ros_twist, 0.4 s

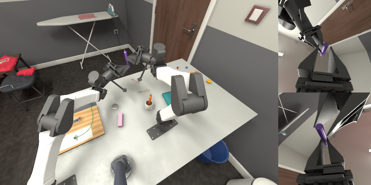R 434 -278 277, 85 51 9, -50 77 39, 14. L 413 -261 237, 17 -90 41, 83 -9 -54, 34. Camera -94 -40 642, 55 -33 -76, -52 -86 0

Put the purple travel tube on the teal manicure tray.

right_twist: {linear: {x: -0.083, y: -0.164, z: -0.041}, angular: {x: -0.35, y: 0.33, z: -0.48}}
right_gripper: {position: 0.010}
left_twist: {linear: {x: -0.018, y: 0.048, z: -0.034}, angular: {x: 0.00, y: 0.00, z: -0.03}}
left_gripper: {position: 0.044}
